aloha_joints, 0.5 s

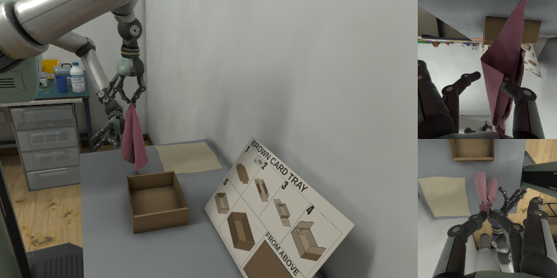R joints 120 18 -105 121 -70 23 15, 397 -31 313, -3 1 -100, -100 3 3, 1, tips 0 -9 146, 23 83 143, 0 9 149, -23 78 145. L joints 60 50 -115 112 9 22 -47, 360 -30 142, -1 -98 -20, 100 -1 4, 24, tips 0 21 145, 23 -102 129, 0 -20 147, -23 -103 129. Torso joints 795. Base. Camera 228 -1029 670, 39 80 -45, 91 -40 8
[1.039, 0.864, -2.011, 1.946, 0.157, 0.384, -0.826, 0.19, 0.000, 0.021, 0.145, 0.023, -0.102, 0.129, 0.000, -0.020, 0.147, -0.023, -0.103, 0.129, 2.101, 0.310, -1.834, 2.109, -1.214, 0.408, 0.264, 0.00, 0.000, -0.009, 0.146, 0.023, 0.083, 0.143, 0.000, 0.009, 0.149, -0.023, 0.078, 0.145, 0.795, 0.000, 0.000, 0.000]

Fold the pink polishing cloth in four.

[1.035, 0.885, -2.018, 1.963, 0.157, 0.388, -0.840, 0.19, 0.000, 0.022, 0.144, 0.023, -0.103, 0.129, 0.000, -0.021, 0.146, -0.023, -0.103, 0.129, 2.102, 0.310, -1.834, 2.108, -1.214, 0.408, 0.263, 0.00, 0.000, 0.002, 0.141, 0.023, 0.089, 0.140, 0.000, -0.008, 0.141, -0.023, 0.078, 0.145, 0.795, 0.000, 0.000, 0.000]
